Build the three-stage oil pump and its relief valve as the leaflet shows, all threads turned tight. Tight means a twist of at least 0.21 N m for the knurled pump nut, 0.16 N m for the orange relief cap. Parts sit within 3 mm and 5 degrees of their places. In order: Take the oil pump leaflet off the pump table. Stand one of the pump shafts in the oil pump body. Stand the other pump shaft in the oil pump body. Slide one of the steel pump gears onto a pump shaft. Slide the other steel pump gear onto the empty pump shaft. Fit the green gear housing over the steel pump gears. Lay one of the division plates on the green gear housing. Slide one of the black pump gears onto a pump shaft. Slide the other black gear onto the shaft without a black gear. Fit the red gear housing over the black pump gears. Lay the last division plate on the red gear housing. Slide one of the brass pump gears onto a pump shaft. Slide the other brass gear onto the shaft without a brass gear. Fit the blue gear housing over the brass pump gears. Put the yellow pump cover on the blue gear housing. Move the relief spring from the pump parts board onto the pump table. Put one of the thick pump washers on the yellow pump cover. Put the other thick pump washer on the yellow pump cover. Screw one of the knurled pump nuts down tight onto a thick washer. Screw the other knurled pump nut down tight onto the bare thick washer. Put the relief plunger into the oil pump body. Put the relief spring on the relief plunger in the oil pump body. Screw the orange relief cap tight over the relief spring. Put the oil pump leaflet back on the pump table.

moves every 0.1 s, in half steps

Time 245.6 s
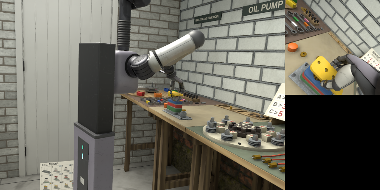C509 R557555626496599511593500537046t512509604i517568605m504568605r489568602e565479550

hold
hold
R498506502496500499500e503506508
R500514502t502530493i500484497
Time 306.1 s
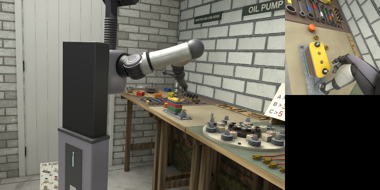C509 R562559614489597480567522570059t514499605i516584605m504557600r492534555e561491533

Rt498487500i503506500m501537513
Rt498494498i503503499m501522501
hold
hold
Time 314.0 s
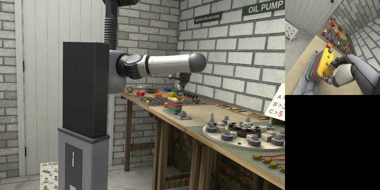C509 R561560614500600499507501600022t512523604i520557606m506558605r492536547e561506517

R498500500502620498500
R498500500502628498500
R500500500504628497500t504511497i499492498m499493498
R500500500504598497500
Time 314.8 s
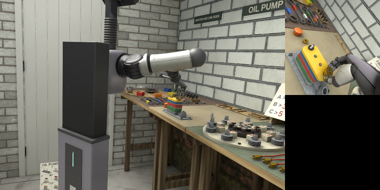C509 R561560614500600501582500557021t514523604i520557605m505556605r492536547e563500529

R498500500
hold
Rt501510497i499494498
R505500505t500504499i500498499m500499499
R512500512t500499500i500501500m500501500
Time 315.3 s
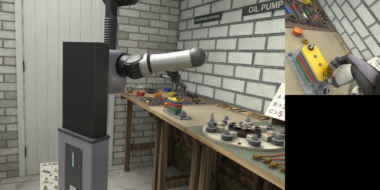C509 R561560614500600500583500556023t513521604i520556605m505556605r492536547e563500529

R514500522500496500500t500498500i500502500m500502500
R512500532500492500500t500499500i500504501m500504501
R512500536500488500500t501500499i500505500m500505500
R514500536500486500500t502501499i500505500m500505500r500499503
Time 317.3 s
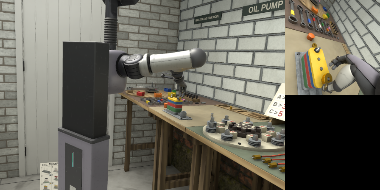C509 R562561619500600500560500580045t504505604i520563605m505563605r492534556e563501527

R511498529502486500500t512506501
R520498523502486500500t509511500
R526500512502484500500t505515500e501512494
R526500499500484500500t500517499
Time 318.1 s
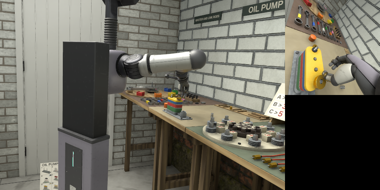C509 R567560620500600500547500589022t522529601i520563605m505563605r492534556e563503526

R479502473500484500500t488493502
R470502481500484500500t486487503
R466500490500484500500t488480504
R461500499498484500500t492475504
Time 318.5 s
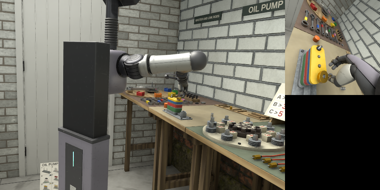C509 R565560618501600501539499592021t503530601i520563605m505563605r492534556e562504522

R465502510498484500500t499473504
R470502524500486500500t506477502
R483500531500486500500t512486501
R498498533500486500500t513495501
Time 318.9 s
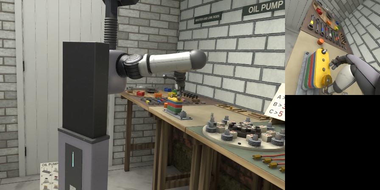C509 R561561620501600500532500595051t505500603i520563605m505563605r492534556e563503525

R511498527500486502500t513503502
R518498521502486500500t510509501
R522498512502486500500t505514501
R525500502502484500500t500519500
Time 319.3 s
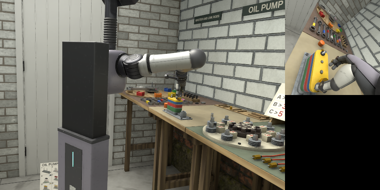C509 R562561622500600500525500597054t522497604i520563605m505563605r492534556e563502527

R523500492502484500500t495522500
R518500485502484500500t492525500
R511500480500484498500t489526499
R503500481500484498500t487526498
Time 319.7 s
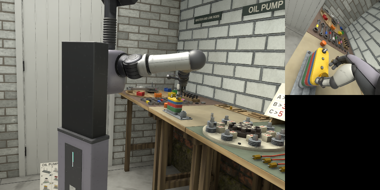C509 R563561619500600500518500598044t528507604i520563605m505563605r492534556e563503524

R493500485500484498500t483525497
R484500493500484500500t484523497
R480500503500484500500t486523496
R476500514500484500500t489521495
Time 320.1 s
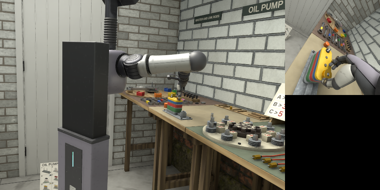C509 R561561616500600499510501599037t512514604i520563605m505563605r492534556e562504521

R478500526502484500500t492520495
R482500536502484500500
R493500540502486500500t500521496
R501498542502484500500t503524496
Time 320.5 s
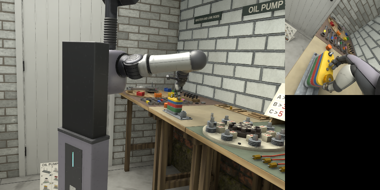C509 R559561619500600499503501600045t505506604i520563605m505563605r492534556e563503524

R513498540502484500500t505528496
R520498535502484500500t505533495
R526500524502484500500t501537493
R532500511504484497500t494536492
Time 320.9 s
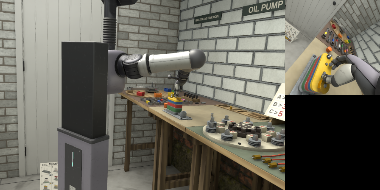C509 R560561623500600499495501600021t516530602i520563605m505563605r492534556e563502527

R529502491502484500500t490520493
R512500476502484500500t498488503
R500496478t500478506
Rt501478506
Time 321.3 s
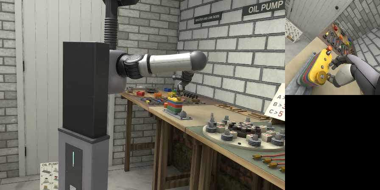C509 R564561621500600501488499599021t510530601i520563605m505563605r492534556e563504525

Rt502483503
Rt504483503
Rt505484502
Rt507487502
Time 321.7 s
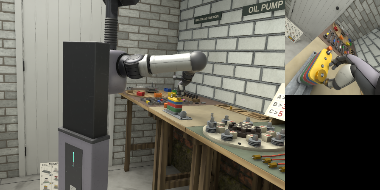C509 R564561620500600501487500599037t509514604i520563605m505563605r492534556e563504524

Rt507491501
R489498494498498500500t507495500
R483498487t507498500
R477496484500496500500t506501500
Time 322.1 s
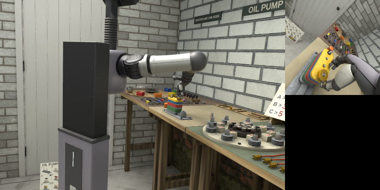C509 R563561619500600500486500599044t513506605i520563605m505563605r492534556e563504524

R471496487500496500500t506504500
R469496497500496500500t503506500
R471498507500496500500t501507500
R477500518500494500500t499507500
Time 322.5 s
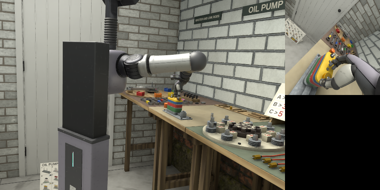C509 R559561618500600500484500599041t517510605i520563605m505563605r492534556e562504522

R484500525t498507500
R493500530500494500500t497508500
R503500530500494500500t496510499
R515500526t495511499
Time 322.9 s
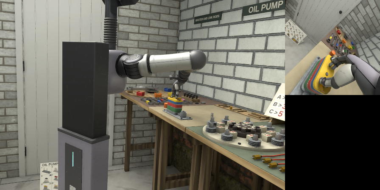C509 R557561621500600500481500598038t520513605i520563605m505563605r492534556e563503526

R524500520500494500500t492510499
R530500507e503512506
R532500496500494500500t488502499e501514496
R523502482500494498500t490497500
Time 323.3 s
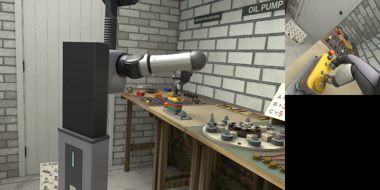C509 R561561623500600500478500598025t513526603i520563605m505563605r492534556e564504528

R516502473500494498500t492493500
R503500471500494498500t495490501
R491500471500494500500t499488501
R480500477500494500500t502488502
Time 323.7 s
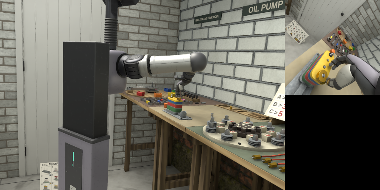C509 R562561619501600500475500597031t504519603i520563605m505563605r492534556e563505525

R473500482t505489502
R468500493500496500500t508492501
R466500504500496500500t510496501
R473500517500494500500t510501501
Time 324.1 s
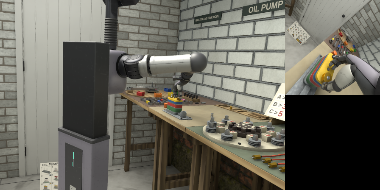C509 R559561618501600500473500596045t509506604i520563605m505563605r492534556e563506523

R480500526t509505501
R491500530500494500500t507509500
R501500530500494500500t504513500
R513500526500494500500t500515500
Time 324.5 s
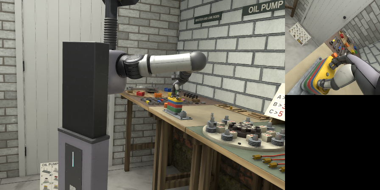C509 R557561621500600500470500595045t522506605i520563605m505563605r492534556e563504527

R522500519500494500500t497516499
R528500509t495514499
R530500499500494500500t491511499
R529500489t487509500
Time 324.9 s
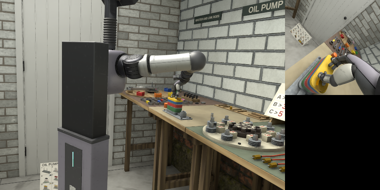C509 R559561622500600499468500595033t530518603i520563605m505563605r492534556e564504529

R524500484502494500500t484506500
R517500481502494498500t481502500
R508500478502492498500t478498501
R501500482t476494501
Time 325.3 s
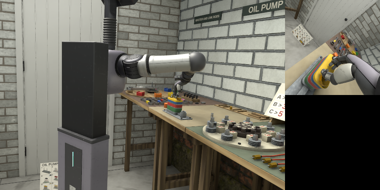C509 R559561619500600500465500594023t528528602i520563605m505563605r492534556e563506526

R493500485500492498500t475490502
R489500494t475486501
R489500504500494500500t473483500
R490500514500494500500t473481499
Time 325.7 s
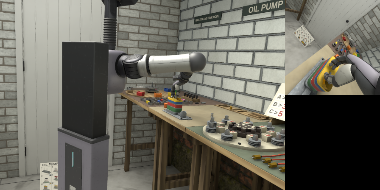C509 R556561618500600500463500593025t516526602i520563605m505563605r492534556e563506524

R496500523500494500500t474480498
R507500527500494498500t476481497
R519500529502494498500t478483497
R531500525502494498500t478486496
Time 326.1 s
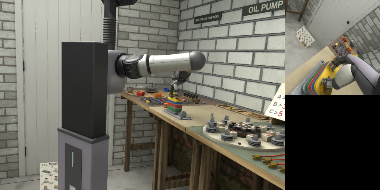C509 R554561621500600499461500592038t514513605i520563605m505563605r492534556e564504528

R538502520502492498500
R544502509502492498500t475492495
R547502500502490498500t471494495
R547502490t470494496
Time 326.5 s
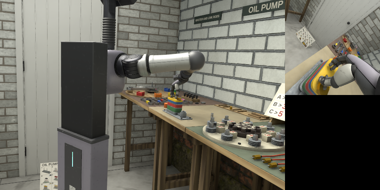C509 R556561622499600499459500591039t522512604i520563605m505563605r492534556e564505530

R542502483502490498500t467493496
R535504478t467491496
R526504475502490498500t465487496
R523504478t464483495
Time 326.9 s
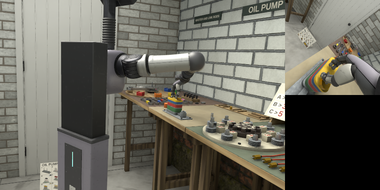C509 R557561618499600500456500590030t523521604i520563605m505563605r492534556e564505527

Rt464481495
Rt466485494
Rt496501499
Rt516509504
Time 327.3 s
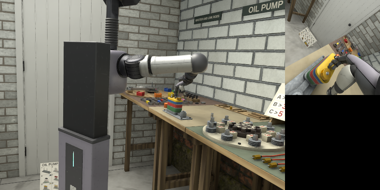C509 R561562617500600500454500589046t493504601i520563605m505563605r492534556e564506525

Rt520511504
Rt516509502
hold
Rt507505500
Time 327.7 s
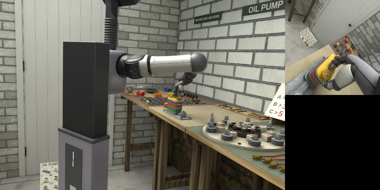C509 R561561617500600500454500589039t510512604i520563605m505563605r492534556e563506525

hold
Rt505506500
hold
Rt505507500
Rt506507500
Rt506508500
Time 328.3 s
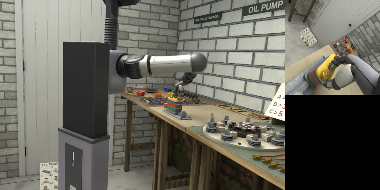C509 R561561617500600500454500589039t512512604i520563605m505563605r492534556e563506525

hold
Rt505509500
hold
R492500501t505510499
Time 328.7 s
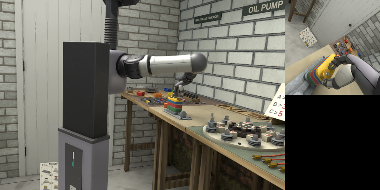C509 R561561617500600500454500589038t512513605i520563605m505563605r492534556e563506525

R484500501
R476498500t505511499
R468498506500498500500
R468498514
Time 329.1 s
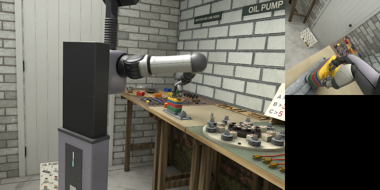C509 R558561616500600500453500588039t516512605i520563605m505563605r492534556e563506525

R474500523t502513498
R485498529500498500500t499512498
R497498531t497510498e505498530
R509498527500498500500t495503499e505500528
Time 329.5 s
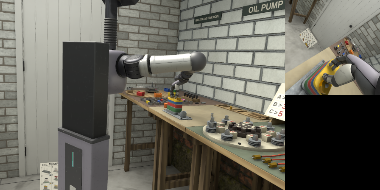C509 R556561621500600500452500588026t518525603i520563605m505563605r492534556e564505528

R516500522t494498500e504504524
R522500512500498500500t494495500
R525500502500498500500t495492501
R525502490t495490501
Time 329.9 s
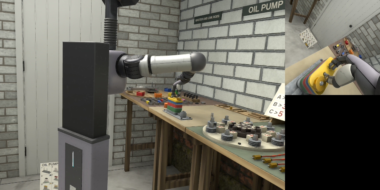C509 R559561623500600500451500587025t514525602i520563605m505563605r492534556e564505531

R521502480500498500500t496489502
R513502471t497486502
R504502467500498500500t498483502
R494502467t500479503
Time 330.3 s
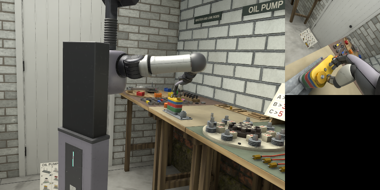C509 R561561620500600501451500587022t507529601i520563605m505563605r492534556e564506529

R482502469500498500500t503476503
R475504474498498500500t506472503
R469504483498498500500t509470503
R468506491t512469503
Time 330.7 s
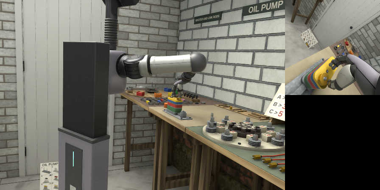C509 R558560618501600501449500586036t498515602i520563605m505563605r492534556e564506526

R472510505498498502500t517475502
R481510518t522485501
R494510523498498502500t520494500
R505502528t507509501
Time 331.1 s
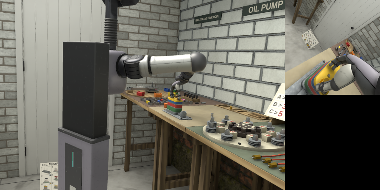C509 R556561620500600500448500586055t521496604i520563605m505563605r492534556e564506528

R514498520t495516501
R519498513t491520501
R523498506502498500500t489523500
R527498501t487524499
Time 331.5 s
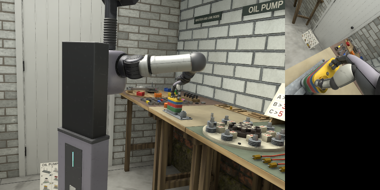C509 R558561620500600499448500586049t527502604i520563605m505563605r492534556e564505531

R526498496t485525498
R521498490502496498500t483524498
R510498488t480523497
R500498488t481519497
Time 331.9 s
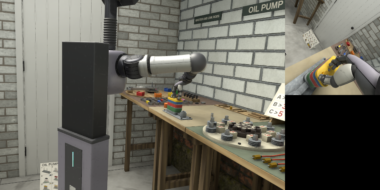C509 R559561617500600500447500585035t525516604i520563605m505563605r492534556e564506528

R490498492500496500500t480517496
R484498499t479515496
R479498510500496500500t480513496
R479498520t481512495
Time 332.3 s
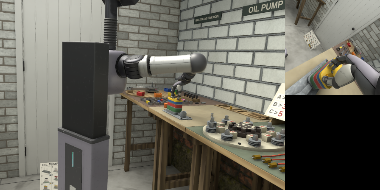C509 R557561615500600499446501584033t514517604i520563605m505563605r492534556e564506526

R483498529502496498500t484512495
R488498539t486513495
R499498541
R510498543502496500500t488520495
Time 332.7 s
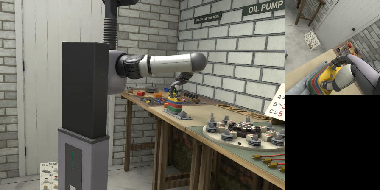C509 R555561618500600499446501584044t512507604i520563605m505563605r492534556e564505528

R519498539t487524495
R526498534504494499500t486527495
R530498523t484530494
R536498518t480533493e503512504
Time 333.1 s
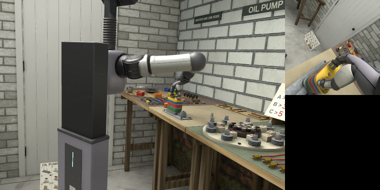C509 R557561619499600499446501584045t522506605i520563605m505563605r492534556e564505531

R541498523t478534492
R543498527t477533492
R543498513t476532491
R536498496t475531491
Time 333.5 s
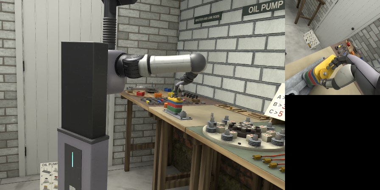C509 R563561620500600501445499584028t506523603i520563605m505563605r492534556e564506531

R506500479t483533489
R482498456t504494502
R478494457t510479507
R485496474t511478507
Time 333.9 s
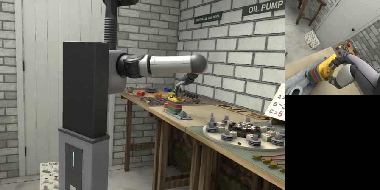C509 R562561615500600501444499583026t504525602i520563605m505563605r492534556e564507526

R492500491498498500500t507484504
R496500499t507491502
Rt503497501
Rt502500500
